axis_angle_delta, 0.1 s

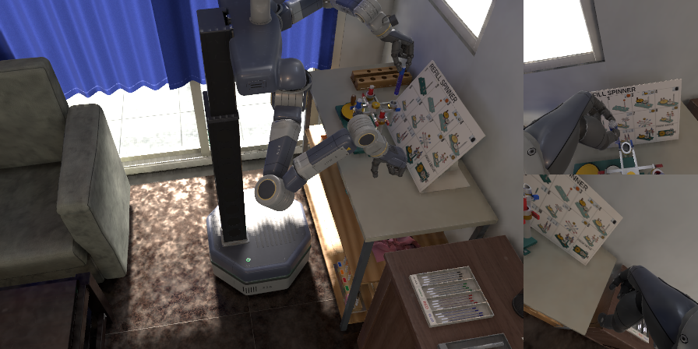R 343 -423 1042, 0 0 -100, 100 0 0, 33, tips 15 14 124, 15 79 125, 7 44 74, -10 40 66, -22 40 60. L 519 -54 1145, 8 -46 -88, -98 -21 2, 4, tips 15 -32 124, 16 -58 125, 6 -45 63, -10 -42 56, -22 -42 51. Base. Camera -170 -1250 2069, 10 65 -75, 99 -17 -2

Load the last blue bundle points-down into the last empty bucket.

right position: 0.0 0.0 0.0; thumb: 0.0 0.0 0.0; index: 0.0 -0.1 0.0; middle: 0.0 0.0 0.0; ring: 0.0 0.0 -0.1; little: 0.0 0.0 0.0
left position: -1.2 -2.2 0.0; rotation: -0.16 -0.01 -0.99 2.5; gripper: 0.0; thumb: 0.1 -1.2 -0.4; index: 0.2 1.2 -0.4; middle: 0.0 0.0 0.0; ring: 0.0 0.0 0.1; little: 0.0 0.0 0.0
base: 0.0 0.0 0.0
